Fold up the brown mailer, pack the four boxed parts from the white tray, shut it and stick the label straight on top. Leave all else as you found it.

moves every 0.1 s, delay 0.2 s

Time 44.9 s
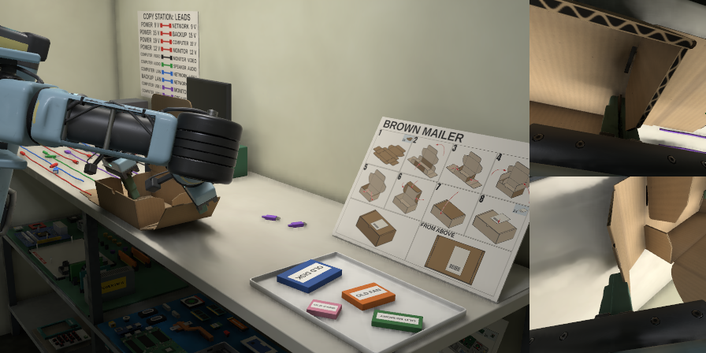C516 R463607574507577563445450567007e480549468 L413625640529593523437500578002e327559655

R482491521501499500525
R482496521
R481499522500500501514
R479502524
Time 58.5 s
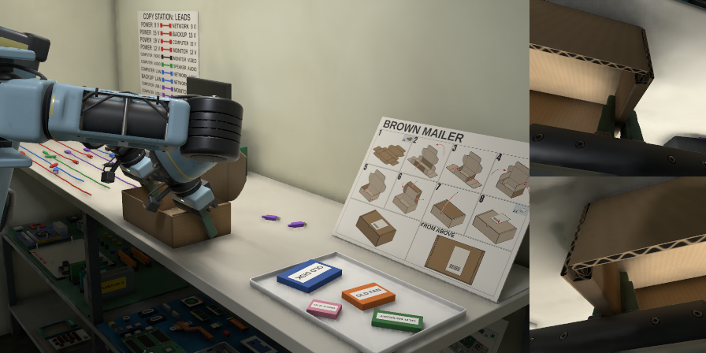C516 R470624570533590529435500576009e480548487 L433619613535589529436500577009e355562646

L500515500
L500518500
L500519500
L500518500
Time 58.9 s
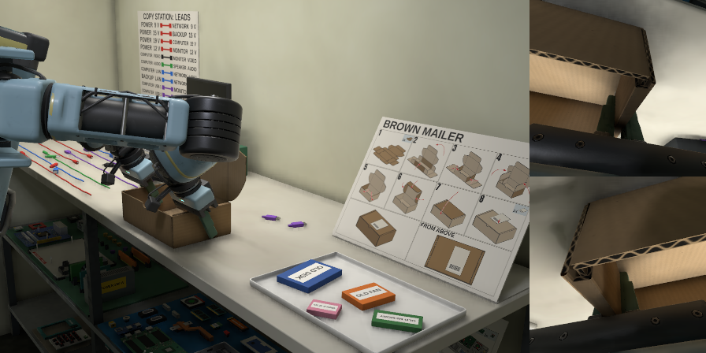C516 R471624570534590529435500576009e480548487 L433621613535589530436500577009e355563645

L500516500
L500514500
hold
L500512501
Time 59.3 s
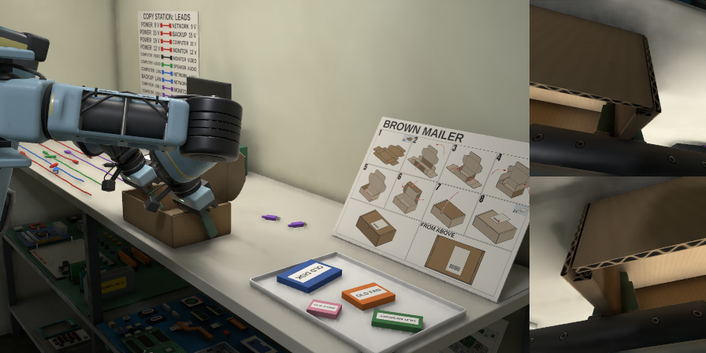C516 R471624570534590529435500576009e480548487 L433624613535589529436500577010e355565645

hold
hold
R501501501500500500500 L501501501500500500500
hold
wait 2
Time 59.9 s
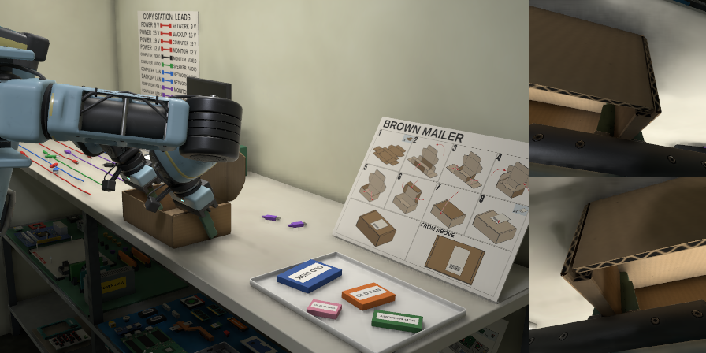C516 R471624570534590529435500576009e480548487 L433624613534589528436500577009e355565645

hold
R500501500500500500515 L500501500500500500515
hold
hold
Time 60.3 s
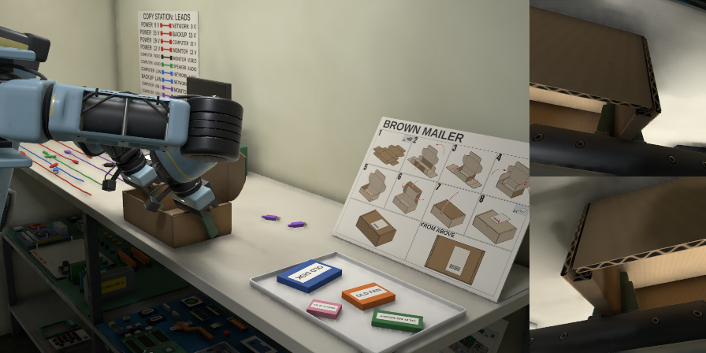C516 R471624570534590529435500576019e480548487 L433624613534590528436500577016e355565645

hold
R501497500 L500498500
R501481500501500499500 L500484500501500499500
R501464500 L499468500
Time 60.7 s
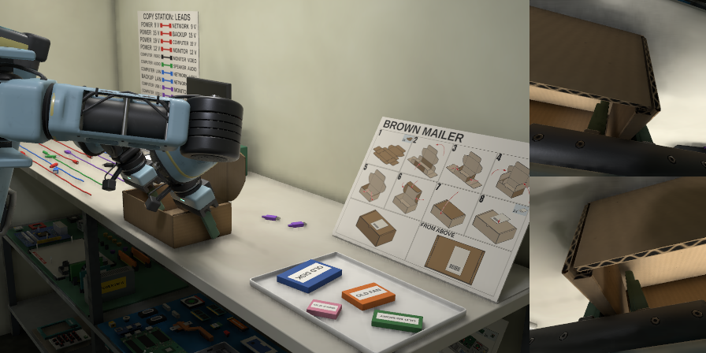C516 R471623570533590529435500576024e480547487 L433624613534590528436500577024e355565645

R499456500501500499500 L499456500e502477506
R501459498500500500500 L498455501500502501500e501475507
R512469489498501502500 L497458504498507501500e493476509
R524482478496502505497 L492467507497513502503
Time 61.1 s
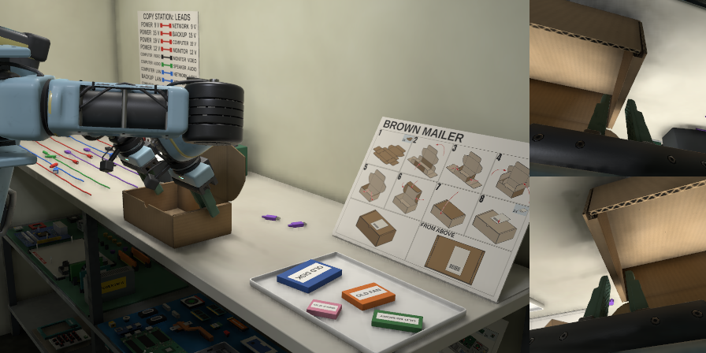C516 R471606570535589530435499576024e481539484 L433607613536589528437500578024e355556648

R535495467495503507500 L488476511495521502500
R542506459494503509500 L484484514494527503503
R545511457493503509500 L483488516493529503500
R545510457493504509497e497499468 L483488516493529503500
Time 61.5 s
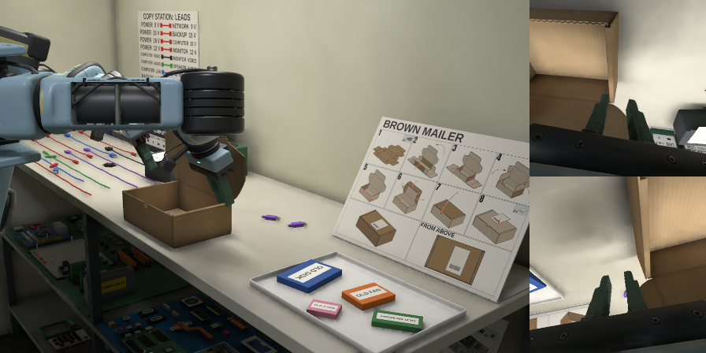C516 R485603556527594522438499579021e481536469 L428595618538592512462504593028e343549654

R545510457493504509500e496499473 L487489516493529503500
R545509456493504509500e497502480 L491488515494529502503
R545511456493504509500e497503485 L497488515496528496500
R545511457493504509496 L504489516497527490500
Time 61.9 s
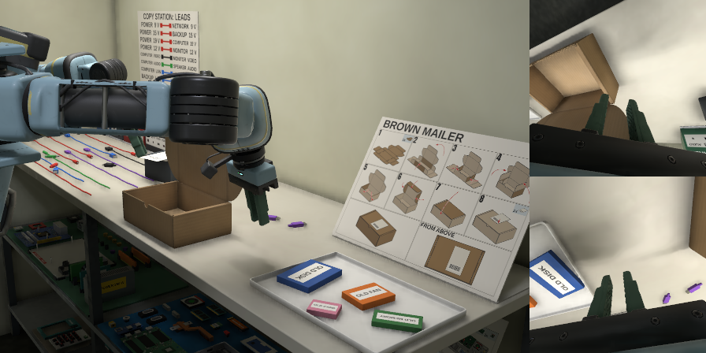C516 R504607537514598512443499582018e480536457 L422590625535593486504513599031e331546657

R545508457493504509500 L510487517498526485500
R539509461494503508500 L513490515498526484503
R524505477496501505500 L516489515498526484500
L517488515498526484500
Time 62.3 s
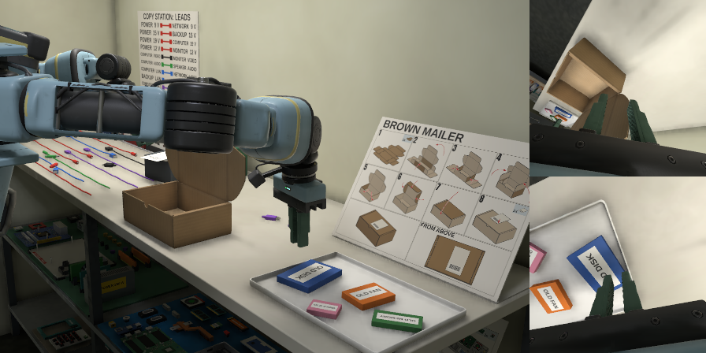C516 R522611519501600502448499585014e479538455 L426585631543584467544513589034e327548657

L517489515498525484500
L515489514498523485500
R500500500 L509494508499514491500
L503498502500505496503
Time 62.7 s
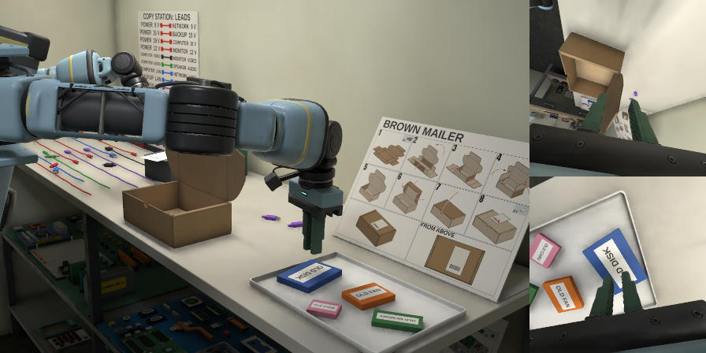C516 R524611517500600500448500585014e479539456 L434579638545571446576501564034e334552655

hold
hold
hold
hold
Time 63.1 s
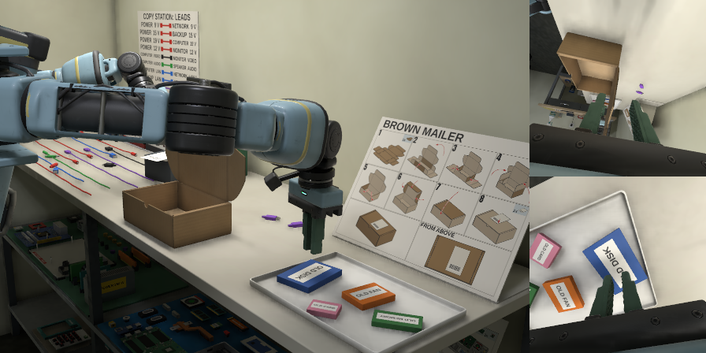C516 R524611517500600500448500585014e479539456 L434579638545570445578500563037e335553655

R500508499
R499516498
R499520498
R499519499
R499517499
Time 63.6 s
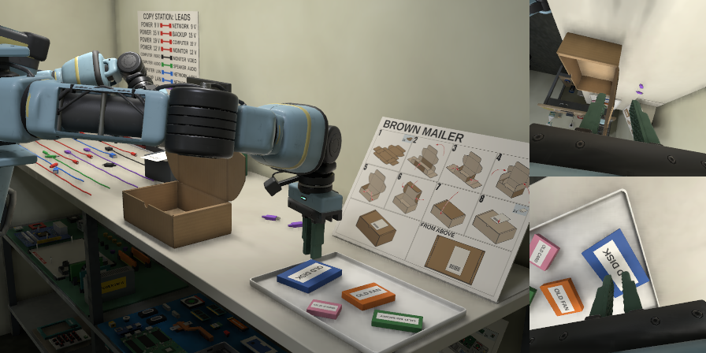C516 R524616516500600500448500585014e479541457 L434579638545571445578500563037e335553655

R500513500
R500507500
hold
hold
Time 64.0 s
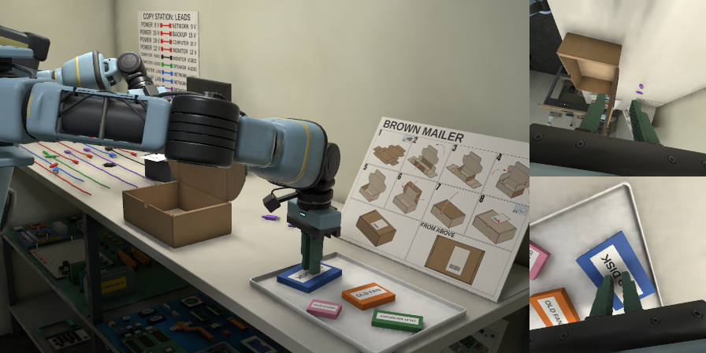C516 R524622516500600500448500585014e479543457 L434579638545571445578500563037e335553655

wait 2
R500502500
hold
R502501497500503500500
R505501494500507500500
R508502490500510500500
R508502490500511500500
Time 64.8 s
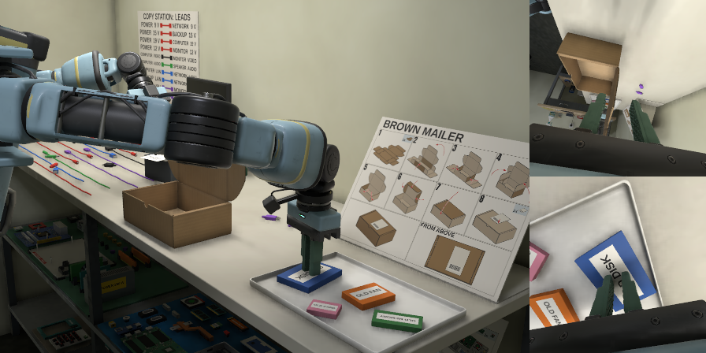C516 R524622515500600500450500587014e479543457 L434579638545571445578500563037e335553655

R506502491500508500500
R504502495500504501500
hold
R500502499
